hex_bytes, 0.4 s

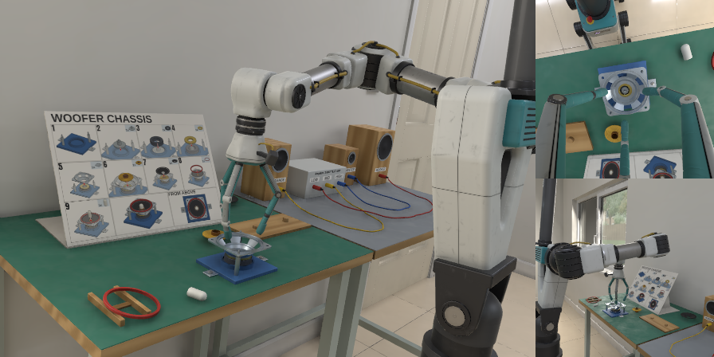R -18 351 995, 0 100 0, -99 0 -12, 77, tips 0 -44 199, 39 23 199, -40 23 199. Base. Camera 435, 3 23 97, 99 -12 0

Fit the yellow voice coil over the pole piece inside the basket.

40B94D822800800800C428008CE80175A7A08018A679F801800800800
